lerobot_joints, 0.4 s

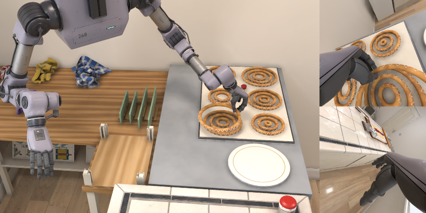R joints -20 22 135 -1 -79 8, 360 -379 252, 0 -29 -96, 100 0 0, 96, tips 15 -12 123, 26 105 124, 5 106 125, -16 106 122, -40 102 103. L joints -17 35 92 5 -71 89, 319 560 78, -2 -14 -99, -19 -97 15, 8, tips 15 -35 124, 21 -59 124, 5 -59 123, -12 -43 55, -28 -40 51. Torso joints 717. Base. Camera 1481 -555 1253, -70 41 -59, 53 85 -3
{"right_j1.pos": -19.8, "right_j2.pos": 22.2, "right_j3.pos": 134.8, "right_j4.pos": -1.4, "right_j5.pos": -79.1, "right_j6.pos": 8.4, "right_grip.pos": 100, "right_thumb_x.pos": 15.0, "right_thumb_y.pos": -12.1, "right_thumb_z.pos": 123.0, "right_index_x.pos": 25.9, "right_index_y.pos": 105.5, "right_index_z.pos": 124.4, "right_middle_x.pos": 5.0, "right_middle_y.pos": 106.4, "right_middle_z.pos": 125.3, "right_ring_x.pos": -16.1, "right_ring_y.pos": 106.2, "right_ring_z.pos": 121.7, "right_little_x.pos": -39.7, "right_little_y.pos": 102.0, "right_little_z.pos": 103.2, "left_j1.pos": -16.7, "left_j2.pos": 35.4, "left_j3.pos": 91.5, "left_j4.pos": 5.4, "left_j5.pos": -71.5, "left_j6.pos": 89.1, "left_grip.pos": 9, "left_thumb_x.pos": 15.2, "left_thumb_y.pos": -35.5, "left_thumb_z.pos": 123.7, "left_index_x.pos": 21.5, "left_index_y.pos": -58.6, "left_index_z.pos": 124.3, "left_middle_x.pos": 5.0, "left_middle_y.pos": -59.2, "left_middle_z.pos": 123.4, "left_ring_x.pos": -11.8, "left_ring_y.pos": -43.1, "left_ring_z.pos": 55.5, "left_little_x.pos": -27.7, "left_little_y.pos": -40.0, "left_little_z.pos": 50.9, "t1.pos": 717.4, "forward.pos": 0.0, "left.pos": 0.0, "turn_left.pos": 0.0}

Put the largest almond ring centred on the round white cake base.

{"right_j1.pos": -19.8, "right_j2.pos": 22.3, "right_j3.pos": 134.8, "right_j4.pos": -1.2, "right_j5.pos": -79.0, "right_j6.pos": 8.5, "right_grip.pos": 100, "right_thumb_x.pos": 15.0, "right_thumb_y.pos": -12.0, "right_thumb_z.pos": 123.1, "right_index_x.pos": 25.9, "right_index_y.pos": 105.4, "right_index_z.pos": 124.4, "right_middle_x.pos": 5.0, "right_middle_y.pos": 106.3, "right_middle_z.pos": 125.3, "right_ring_x.pos": -16.1, "right_ring_y.pos": 106.2, "right_ring_z.pos": 121.8, "right_little_x.pos": -39.7, "right_little_y.pos": 102.0, "right_little_z.pos": 103.2, "left_j1.pos": -1.8, "left_j2.pos": 20.2, "left_j3.pos": 85.7, "left_j4.pos": -8.2, "left_j5.pos": -81.6, "left_j6.pos": 87.0, "left_grip.pos": 0, "left_thumb_x.pos": 17.1, "left_thumb_y.pos": -51.3, "left_thumb_z.pos": 118.1, "left_index_x.pos": 20.6, "left_index_y.pos": -52.9, "left_index_z.pos": 122.4, "left_middle_x.pos": 5.0, "left_middle_y.pos": -54.0, "left_middle_z.pos": 121.4, "left_ring_x.pos": -11.6, "left_ring_y.pos": -42.3, "left_ring_z.pos": 56.2, "left_little_x.pos": -27.5, "left_little_y.pos": -40.1, "left_little_z.pos": 50.8, "t1.pos": 717.5, "forward.pos": 0.1, "left.pos": 0.0, "turn_left.pos": 0.0}
